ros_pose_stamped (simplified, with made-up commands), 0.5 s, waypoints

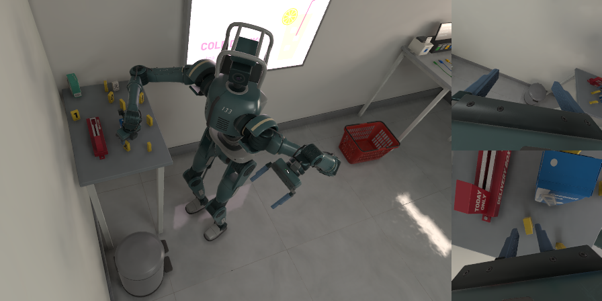R 469 -226 82, 8 -27 -96, -96 -27 -1, 34. L 269 464 411, 84 -6 -54, -5 -100 3, 110. Base. Camera 826 733 1298, -48 -42 -77, -79 59 17
right_pose: {position: {x: 0.4693, y: -0.2258, z: 0.0817}, orientation: {x: 0.787, y: -0.600, z: 0.113, w: 0.083}}
right_gripper: {position: 0.0344}
left_pose: {position: {x: 0.2686, y: 0.4644, z: 0.4110}, orientation: {x: 0.879, y: -0.017, z: 0.476, w: 0.024}}
left_gripper: {position: 0.1100}
base: {forward: 0.0000, left: 0.0000, turn_left: 0.000}

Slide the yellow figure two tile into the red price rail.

right_pose: {position: {x: 0.4665, y: -0.2321, z: 0.0442}, orientation: {x: 0.788, y: -0.600, z: 0.109, w: 0.084}}
left_pose: {position: {x: 0.2688, y: 0.4642, z: 0.4110}, orientation: {x: 0.879, y: -0.017, z: 0.476, w: 0.024}}
base: {forward: 0.0001, left: -0.0002, turn_left: 0.000}
